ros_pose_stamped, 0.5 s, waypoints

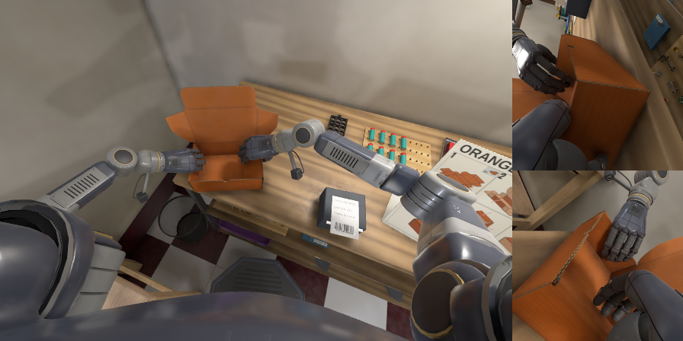R 483 50 55, 30 17 -94, -19 98 12, 52, tips 15 14 124, 21 84 126, 4 78 125, -13 78 122, -28 80 109. L 458 265 27, 58 -6 -81, -3 100 -9, 4, tips 15 -42 121, 21 -61 125, 4 -61 125, -13 -61 122, -29 -61 110. Base. Head 6 59. Camera 98 7 632, 51 5 -86, 10 -99 0
right_pose: {position: {x: 0.4834, y: 0.0501, z: 0.0546}, orientation: {x: -0.083, y: 0.981, z: 0.074, w: 0.157}}
right_gripper: {position: 0.0519}
right_thumb: {thumb_x: 0.0147, thumb_y: 0.0140, thumb_z: 0.1244}
right_index: {index_x: 0.0207, index_y: 0.0842, index_z: 0.1258}
right_middle: {middle_x: 0.0037, middle_y: 0.0777, middle_z: 0.1253}
right_ring: {ring_x: -0.0129, ring_y: 0.0781, ring_z: 0.1217}
right_little: {little_x: -0.0275, little_y: 0.0798, little_z: 0.1094}
left_pose: {position: {x: 0.4585, y: 0.2647, z: 0.0272}, orientation: {x: -0.030, y: 0.952, z: -0.040, w: 0.303}}
left_gripper: {position: 0.0040}
left_thumb: {thumb_x: 0.0147, thumb_y: -0.0419, thumb_z: 0.1214}
left_index: {index_x: 0.0206, index_y: -0.0609, index_z: 0.1247}
left_middle: {middle_x: 0.0043, middle_y: -0.0609, middle_z: 0.1251}
left_ring: {ring_x: -0.0126, ring_y: -0.0607, ring_z: 0.1218}
left_little: {little_x: -0.0289, little_y: -0.0613, little_z: 0.1097}
base: {forward: 0.0000, left: 0.0000, turn_left: 0.000}
head: {pan: 0.100, tilt: 1.032}

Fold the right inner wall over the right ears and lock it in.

right_pose: {position: {x: 0.4878, y: 0.0463, z: 0.0395}, orientation: {x: -0.066, y: 0.987, z: -0.030, w: 0.144}}
right_gripper: {position: 0.0371}
right_thumb: {thumb_x: 0.0158, thumb_y: 0.0238, thumb_z: 0.1234}
right_index: {index_x: 0.0209, index_y: 0.0773, index_z: 0.1245}
right_middle: {middle_x: 0.0037, middle_y: 0.0732, middle_z: 0.1244}
right_ring: {ring_x: -0.0129, ring_y: 0.0738, ring_z: 0.1217}
right_little: {little_x: -0.0276, little_y: 0.0757, little_z: 0.1094}
left_pose: {position: {x: 0.4595, y: 0.2657, z: 0.0217}, orientation: {x: -0.031, y: 0.952, z: -0.040, w: 0.303}}
left_gripper: {position: 0.0000}
left_thumb: {thumb_x: 0.0168, thumb_y: -0.0567, thumb_z: 0.1154}
left_index: {index_x: 0.0203, index_y: -0.0511, index_z: 0.1214}
left_middle: {middle_x: 0.0044, middle_y: -0.0567, middle_z: 0.1237}
left_ring: {ring_x: -0.0120, ring_y: -0.0586, ring_z: 0.1212}
left_little: {little_x: -0.0287, little_y: -0.0595, little_z: 0.1095}
base: {forward: 0.0000, left: 0.0001, turn_left: 0.001}
